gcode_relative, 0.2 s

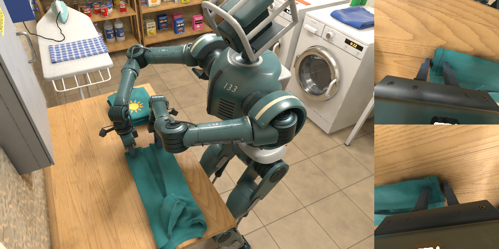R 429 -167 15, -9 9 -99, -1 -100 -9, 35. L 308 -168 15, 9 8 -99, 0 100 8, 33. Base. Camera 548 682 928, -30 -67 -68, -91 41 0

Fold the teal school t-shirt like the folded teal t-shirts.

T1 G91 G1 X0.8 Y4.4 Z0.9 A-0.5 B0.2 C0.0 S20.0
T2 G91 G1 X0.4 Y5.0 Z1.0 A-0.6 B-0.3 C0.0 S20.3
